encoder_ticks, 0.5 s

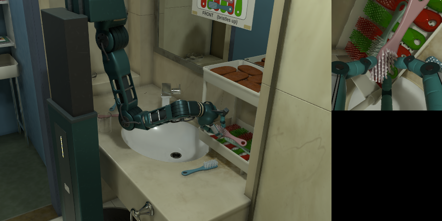R joints 73 10 112 66 -77 123, 373 -350 136, 60 -13 -79, -80 4 -60, 34, tips 0 -28 152, 20 12 151, -21 12 152. Torso joints 664. Base. Camera -636 -1215 855, 57 69 -43, 78 -63 3
2876,2160,3322,2798,1172,3444,34,0,-28,152,20,12,151,-21,12,152,664,0,0,2048

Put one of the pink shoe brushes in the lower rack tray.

2752,2214,3227,2712,1291,3488,19,0,-16,147,16,4,148,-15,2,148,664,0,0,2048
